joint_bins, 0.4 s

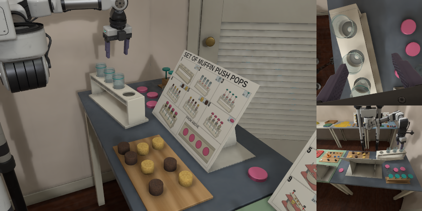R joints -92 107 85 104 84 95 71, 615 345 235, -2 22 -98, 99 12 1, 75. Torso joints 607. Base. Camera 231 -733 550, 43 78 -45, 88 -48 0

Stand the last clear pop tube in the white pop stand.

128 128 128 129 128 128 128 174 128 149 182 128
